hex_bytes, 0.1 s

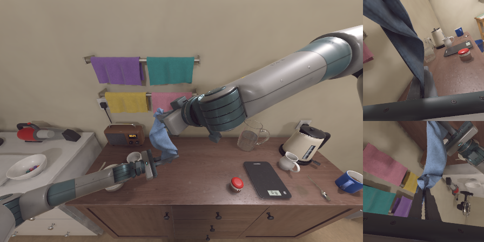R -70 243 372, -57 50 66, -67 18 -72, 7. L -29 516 417, 90 8 44, 38 37 -85, 5. Base. Head 0 35. Camera 802, 0 58 82, 100 0 0

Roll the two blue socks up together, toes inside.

8097EE7F27EB7F1724F45800800800800800800F6B800800800800800
